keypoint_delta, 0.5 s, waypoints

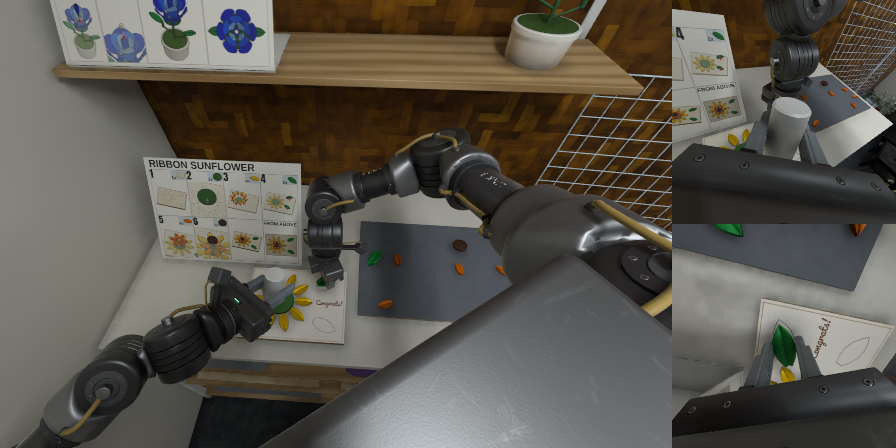R -22 725 392, 0 100 0, 36 0 -93, 30. L -111 539 281, 56 42 71, 79 0 -62, 36. Base. Head -29 51. Camera 775, 0 78 62, 100 0 0

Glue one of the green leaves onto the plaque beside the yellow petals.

R499523502504500490497500508 L500500500492500505507499494 B500500500 E501500
